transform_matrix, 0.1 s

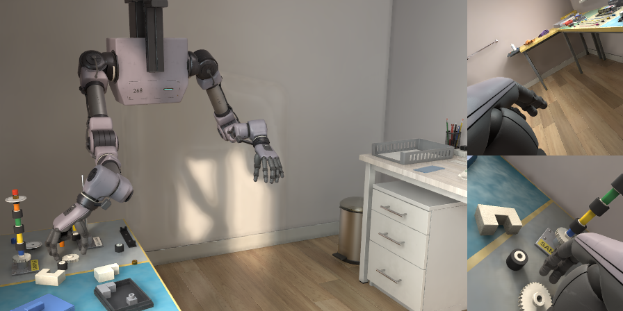R 605 -415 784, 0 0 -100, 5 -100 0, 58, tips 15 11 125, 24 84 125, 5 83 125, -11 40 65, -27 37 60. L 402 307 862, 21 -17 -96, -97 4 -22, 96, tips 15 12 123, 26 -105 124, 5 -106 125, -16 -106 122, -40 -102 103. Base. Camera 2037 -574 1379, -88 41 -22, 42 91 0
right matrix: 0.999 0.050 -0.001 0.605 0.050 -0.999 0.000 -0.415 -0.001 0.000 -1.000 0.784; gripper: 0.058; thumb: 0.015 0.011 0.125; index: 0.024 0.084 0.125; middle: 0.005 0.083 0.125; ring: -0.011 0.040 0.065; little: -0.027 0.037 0.060
left matrix: -0.078 -0.975 0.210 0.402 -0.984 0.042 -0.173 0.307 0.160 -0.220 -0.962 0.862; gripper: 0.096; thumb: 0.015 0.012 0.123; index: 0.026 -0.105 0.124; middle: 0.005 -0.106 0.125; ring: -0.016 -0.106 0.122; little: -0.040 -0.102 0.103
base: 0.000 0.000 0.000

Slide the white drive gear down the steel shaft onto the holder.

right matrix: 0.999 0.050 0.000 0.605 0.050 -0.999 0.000 -0.415 0.000 0.000 -1.000 0.776; gripper: 0.048; thumb: 0.015 0.015 0.125; index: 0.023 0.079 0.125; middle: 0.005 0.078 0.125
